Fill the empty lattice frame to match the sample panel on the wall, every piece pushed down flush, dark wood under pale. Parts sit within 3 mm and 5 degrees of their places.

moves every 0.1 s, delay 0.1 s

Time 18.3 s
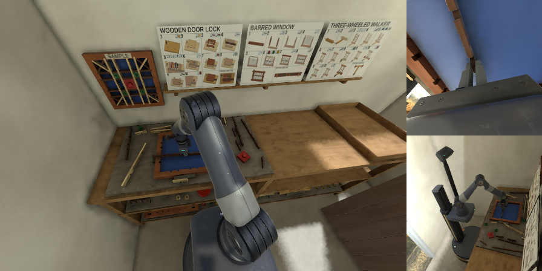C548 R473682374506600499485502599009e499559327 E492548

hold
hold
R501506500
R502500500
R502494500
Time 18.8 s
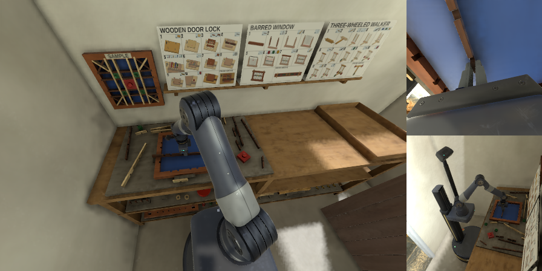C548 R473682374506600499485502599009e499559327 E492548

R502487500
R501484499
R501485499
R501491499
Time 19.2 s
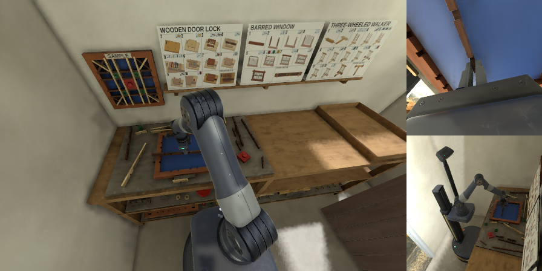C548 R473677374506600500485501599009e500556325 E492548

hold
hold
hold
R501492500
R501484500
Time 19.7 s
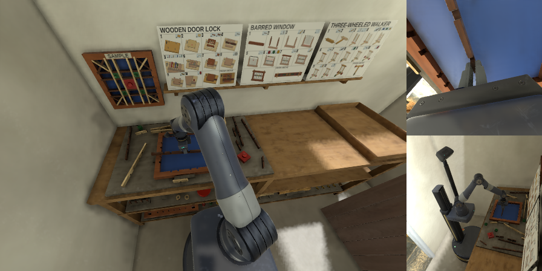C548 R473675373506600499485502599009e501555324 E492548

R501482499
R501485499
R501491499
hold
